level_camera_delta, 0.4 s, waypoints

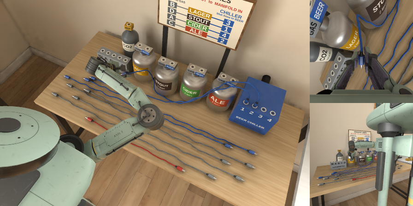R -148 1021 812, 47 76 44, 6 47 -88, 15. Base. Camera 1950, 1 85 52, 100 -1 0

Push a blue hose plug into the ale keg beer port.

R642448449513494462485 B500500500
